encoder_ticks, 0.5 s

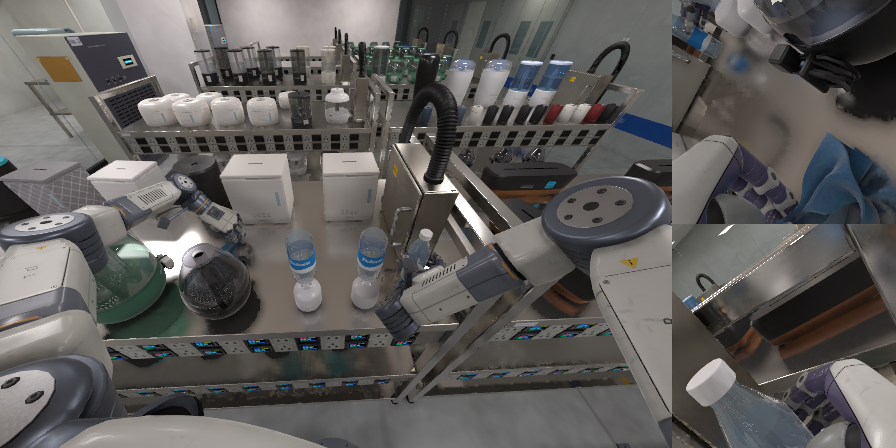R joints 98 2 -141 110 -150 102 49, 576 -76 104, 91 28 -31, 29 -96 0, 49, tips 15 14 124, 21 77 125, 4 78 125, -12 75 122, -27 74 109. L joints 71 64 -88 49 133 -79 -124, 539 519 27, 22 -1 -98, 6 100 1, 0, tips 13 -38 124, 21 -53 126, 2 -53 126, -13 -48 122, -28 -49 109. Torso joints 928. Head 17 42. Camera 130 25 586, 71 22 -67, 30 -96 0
3166,2076,439,3295,337,3204,2605,49,15,14,124,21,77,125,4,78,125,-12,75,122,-27,74,109,2852,2776,1050,2605,3562,1154,640,0,13,-38,124,21,-53,126,2,-53,126,-13,-48,122,-28,-49,109,928,2244,2530

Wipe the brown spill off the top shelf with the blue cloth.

3166,2076,439,3295,336,3204,2606,63,15,2,124,21,90,126,4,90,125,-12,88,122,-27,88,108,2851,2776,1050,2604,3562,1154,640,61,15,-8,124,21,-84,126,4,-84,125,-13,-85,122,-29,-83,111,928,2244,2530
